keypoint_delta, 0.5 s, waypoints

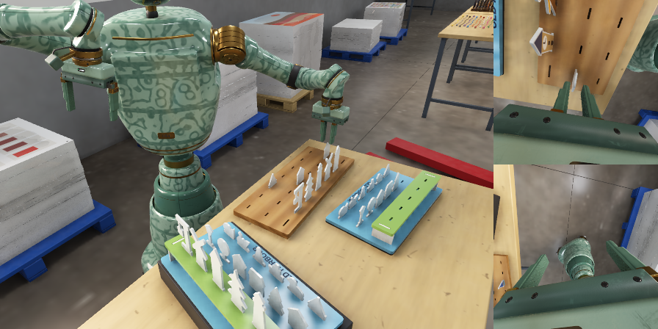R -397 315 803, -16 99 -3, -96 -15 25, 110. L 261 538 1050, -1 100 1, -80 -1 59, 22. Base. Camera 627, -2 52 86, 100 3 0

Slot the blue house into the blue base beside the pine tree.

R500500500 L502525500 B500500500
